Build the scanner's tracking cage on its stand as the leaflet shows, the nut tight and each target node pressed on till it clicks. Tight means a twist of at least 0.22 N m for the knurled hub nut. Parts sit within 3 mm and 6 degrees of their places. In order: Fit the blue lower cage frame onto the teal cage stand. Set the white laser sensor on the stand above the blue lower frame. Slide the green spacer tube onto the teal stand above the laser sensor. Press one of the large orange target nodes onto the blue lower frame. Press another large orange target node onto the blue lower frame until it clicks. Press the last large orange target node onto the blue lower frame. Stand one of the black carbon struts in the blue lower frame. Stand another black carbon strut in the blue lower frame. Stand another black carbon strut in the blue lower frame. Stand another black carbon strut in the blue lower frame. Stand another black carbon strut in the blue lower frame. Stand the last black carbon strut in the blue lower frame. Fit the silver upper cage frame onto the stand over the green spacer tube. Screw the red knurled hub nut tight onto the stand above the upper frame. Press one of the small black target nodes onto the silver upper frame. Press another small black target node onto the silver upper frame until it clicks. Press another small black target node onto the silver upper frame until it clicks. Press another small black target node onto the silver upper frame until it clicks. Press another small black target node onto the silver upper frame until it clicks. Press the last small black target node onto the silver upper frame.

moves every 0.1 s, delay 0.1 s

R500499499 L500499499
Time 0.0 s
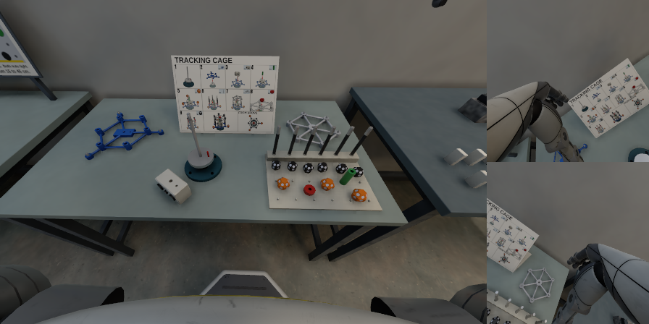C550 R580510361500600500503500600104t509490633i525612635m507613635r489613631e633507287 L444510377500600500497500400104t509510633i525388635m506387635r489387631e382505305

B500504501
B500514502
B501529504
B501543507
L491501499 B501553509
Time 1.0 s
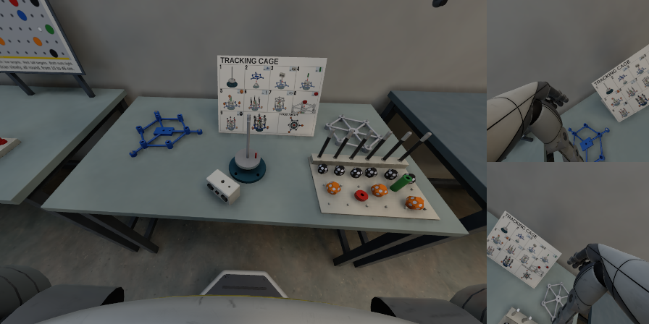C550 R580510361500600500503500600104t509490633i525612635m507613635r489613631e633507287 L444510377500600500496500400104t509510633i525388635m506387635r489387631e383505305

B500537506
R503500498 B500523504
hold
hold
hold
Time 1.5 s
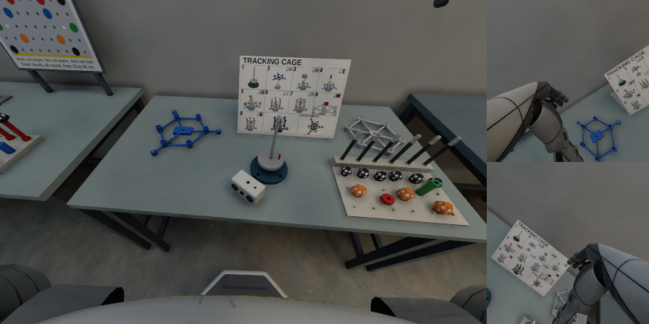C550 R581510361500600500503500600104t509490633i525612635m507613635r489613631e633508287 L445510377500600500496500400104t509510633i525388635m506387635r489387631e383505305

hold
hold
hold
hold
hold
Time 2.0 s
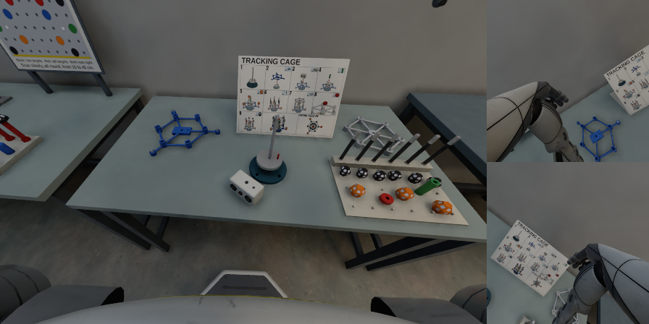C550 R580510361500600500503500600104t509490633i525612635m507613635r489613631e633507287 L444510377500600500497500400104t509510633i525388635m506387635r489387631e382505305

hold
hold
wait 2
Rr499486501
Rr499458493
Ri501500500r500436464
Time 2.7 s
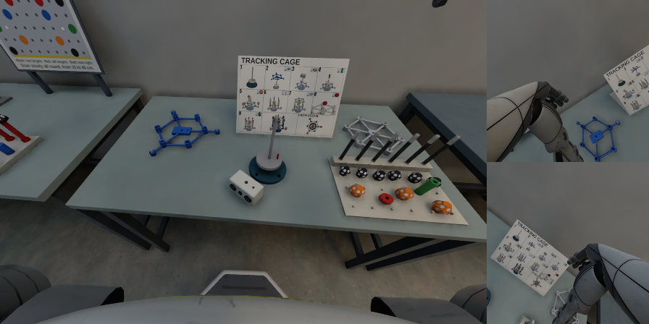C550 R580510361500600500503500600104t509490633i525612635m507613635r488603632e633507287 L444510377500600500496500400104t509510633i525388635m506387635r489387631e382505305

Rr501450446
Rr502476455
hold
Rr501499493
Rt500503501i500499500m500499500r500501495
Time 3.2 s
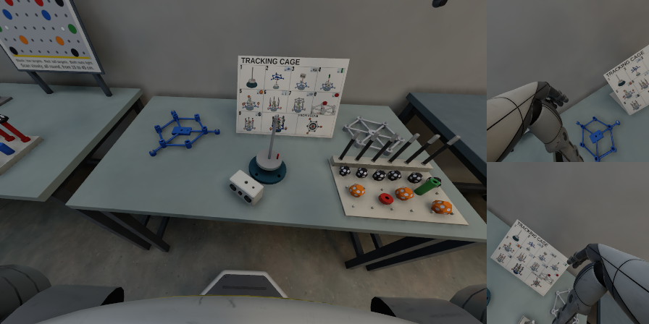C550 R580510361500600500503500600104t509490633i526612635m507613635r489542576e633507287 L444510377500600500496500400104t509510633i525388635m506387635r489387631e382505305

R496503496500501500500t501506501i500495501m500496500r500501496
R492509491500502501500t501509500i500492500m500493500
R485517484500505502500t502510500i500491500m500490500
R479524478500507503500t502509500i500491500m500489500
R474531474501508504500i500491500m500489500
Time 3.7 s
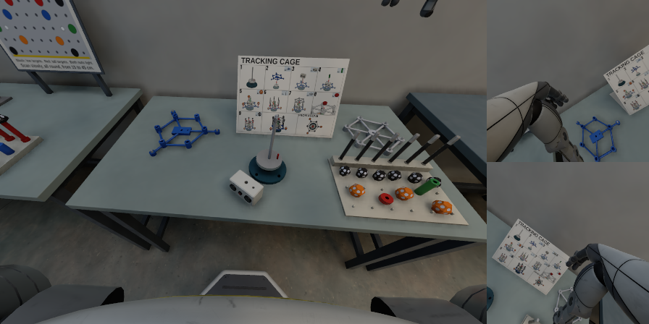C550 R576516357498600500508500600085t511501634i526602635m506603635r489543572e634509286 L444510377500600500496500400104t509510633i525388635m506387635r489387631e382505305

R471535472501509504500t501504500i500495500m500495500
R469536472500509505500t501504500i500496500m500495500
R468536472500509505500i500497500
R467537473500509505500t500506500i500496500m500496500r500500499
R466537474500509504500t500499500i500501500m501500500r499500500
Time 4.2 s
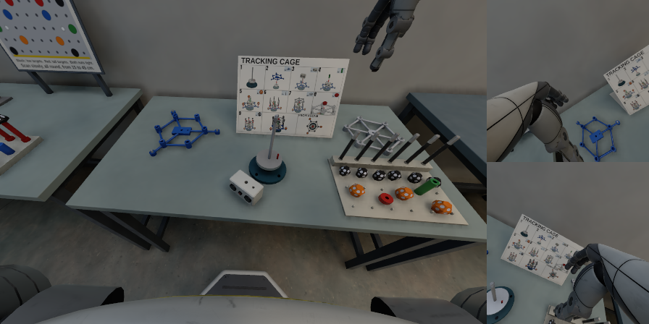C550 R560534343491600503525499597069t512508634i526593636m506593635r489543571e635512287 L444510377500600500496500400104t509510633i525388635m506387635r489387631e382505305

R465537475501510504500t500499500i500501500r499500500
R465537476501510504500t500499500i500501500m500501500r500500501
R464537478501509505500i500499500r501500500e473501532
R463537480501509505500m500499500e467494532
R463536482501509504500e461488532
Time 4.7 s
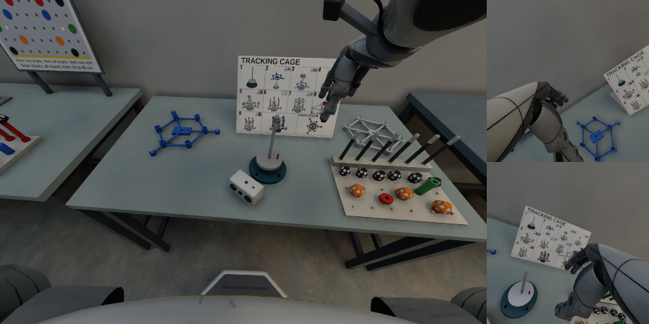C550 R542554332484598508541500591068t512509634i526593636m507593635r489543572e623511302 L444510377500600500497500400104t509510633i525388635m506387635r489387631e382505305

R465533485501509503500e456484530
R471527488501507503500e460492527
R477520492501505503500e467496520
R480519494501505502500e468494517
R479520494501505502500e464492516
